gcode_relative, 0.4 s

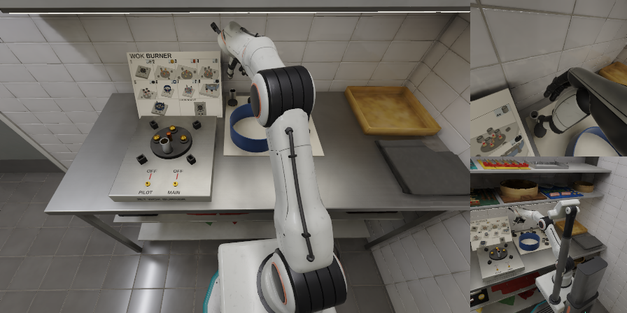R 910 54 185, 35 26 -90, 57 -82 -1, 52, tips 21 30 177, 33 103 178, 9 103 178, -14 58 94, -31 56 85. Base. Camera 17 150 711, 60 -6 -80, -10 -100 0

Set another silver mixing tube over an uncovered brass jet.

G91 G1 X32.0 Y13.0 Z-74.4 A1.2 B-1.9 C3.1 S51.7
